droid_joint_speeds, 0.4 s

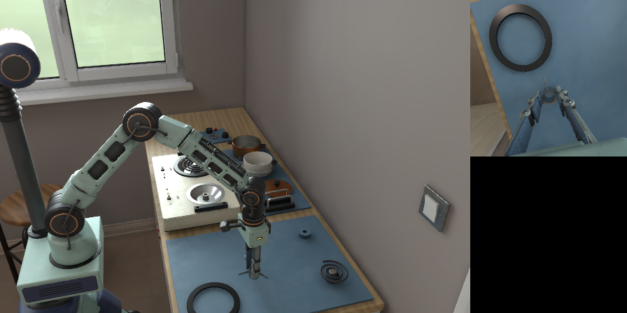R joints 1 38 -21 93 16 52 -33, 546 -146 76, 1 0 -100, -10 99 0, 32. Torso joints 353. Base. Camera 253 -1064 1009, 22 84 -49, 97 -25 0

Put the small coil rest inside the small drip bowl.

[-0.34, -0.28, 0.12, 0.23, -0.17, 0.01, 0.02, 0.84, 0.000, 0.000, 0.000, 0.000]
